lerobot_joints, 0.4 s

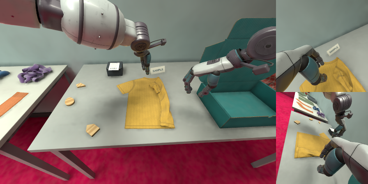R joints -21 99 58 126 102 -54 -9, 589 -300 165, -1 -1 -100, 64 77 -1, 30, tips 21 33 154, 29 83 155, 6 83 155. L joints 147 17 -118 94 72 -52 91, 830 -114 148, 0 -17 -99, -100 1 0, 36, tips 21 -30 153, 30 -86 155, 6 -86 155. Torso joints 335. Base. Head -5 42. Camera 248 -8 491, 74 -7 -67, -9 -100 0
{"right_j1.pos": -20.5, "right_j2.pos": 99.4, "right_j3.pos": 58.1, "right_j4.pos": 125.7, "right_j5.pos": 101.7, "right_j6.pos": -53.7, "right_j7.pos": -8.5, "right_grip.pos": 25, "right_thumb_x.pos": 20.8, "right_thumb_y.pos": 32.8, "right_thumb_z.pos": 153.5, "right_index_x.pos": 29.4, "right_index_y.pos": 83.3, "right_index_z.pos": 155.0, "right_middle_x.pos": 6.0, "right_middle_y.pos": 83.4, "right_middle_z.pos": 154.8, "left_j1.pos": 146.7, "left_j2.pos": 17.0, "left_j3.pos": -117.8, "left_j4.pos": 94.3, "left_j5.pos": 72.2, "left_j6.pos": -52.1, "left_j7.pos": 91.1, "left_grip.pos": 30, "left_thumb_x.pos": 21.5, "left_thumb_y.pos": -30.0, "left_thumb_z.pos": 153.4, "left_index_x.pos": 29.6, "left_index_y.pos": -86.4, "left_index_z.pos": 154.8, "left_middle_x.pos": 5.9, "left_middle_y.pos": -86.3, "left_middle_z.pos": 154.5, "t1.pos": 334.6, "forward.pos": 0.0, "left.pos": 0.0, "turn_left.pos": 0.0, "pan.pos": -5.1, "tilt.pos": 42.1}

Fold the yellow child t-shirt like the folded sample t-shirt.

{"right_j1.pos": -20.6, "right_j2.pos": 99.4, "right_j3.pos": 58.1, "right_j4.pos": 125.7, "right_j5.pos": 101.7, "right_j6.pos": -53.7, "right_j7.pos": -8.5, "right_grip.pos": 25, "right_thumb_x.pos": 21.0, "right_thumb_y.pos": 32.7, "right_thumb_z.pos": 153.5, "right_index_x.pos": 29.3, "right_index_y.pos": 83.4, "right_index_z.pos": 154.9, "right_middle_x.pos": 6.0, "right_middle_y.pos": 83.5, "right_middle_z.pos": 154.8, "left_j1.pos": 146.1, "left_j2.pos": 17.3, "left_j3.pos": -117.3, "left_j4.pos": 93.6, "left_j5.pos": 72.6, "left_j6.pos": -49.4, "left_j7.pos": 85.0, "left_grip.pos": 31, "left_thumb_x.pos": 21.5, "left_thumb_y.pos": -29.4, "left_thumb_z.pos": 153.4, "left_index_x.pos": 29.6, "left_index_y.pos": -86.5, "left_index_z.pos": 154.8, "left_middle_x.pos": 5.9, "left_middle_y.pos": -86.9, "left_middle_z.pos": 154.5, "t1.pos": 334.6, "forward.pos": 0.0, "left.pos": 0.0, "turn_left.pos": 0.0, "pan.pos": -5.2, "tilt.pos": 41.9}
